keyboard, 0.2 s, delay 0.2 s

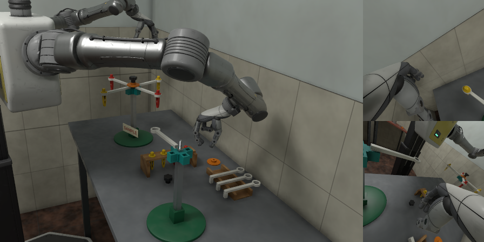R 112 506 1021, -3 100 0, -90 -3 43, 22, tips 15 31 134, 26 70 135, 7 70 135, -11 43 71. L -163 273 1639, 0 100 0, -80 0 -60, 104, tips 9 10 133, 25 -112 135, 7 -113 135, -11 -113 131. Base. Camera 705, 2 39 92, 100 -5 0

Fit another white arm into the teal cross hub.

R> d32 f36 w25 e14
